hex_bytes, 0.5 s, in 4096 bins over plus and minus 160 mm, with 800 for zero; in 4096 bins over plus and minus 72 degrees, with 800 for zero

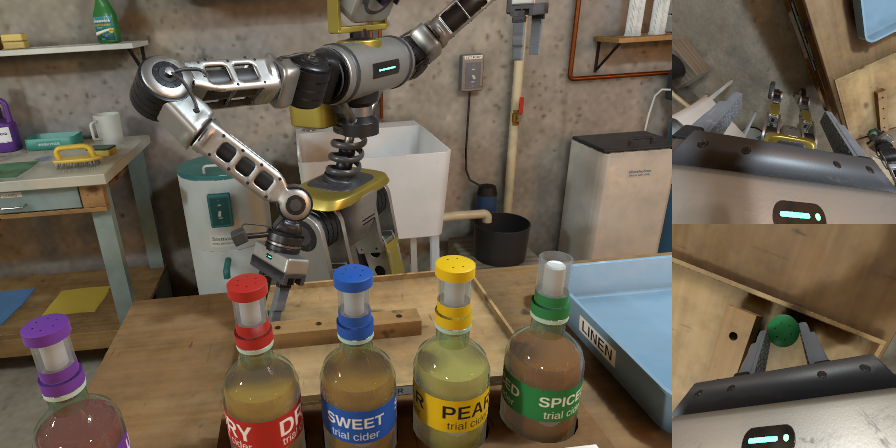R -154 499 799, -30 92 -24, -62 0 78, 42. L 403 102 1156, 0 100 0, -57 0 -82, 110. Base. Camera 529, -2 38 92, 100 5 0

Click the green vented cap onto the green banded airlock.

89B4434238777FC6EEC2E800800800800800800000800800800
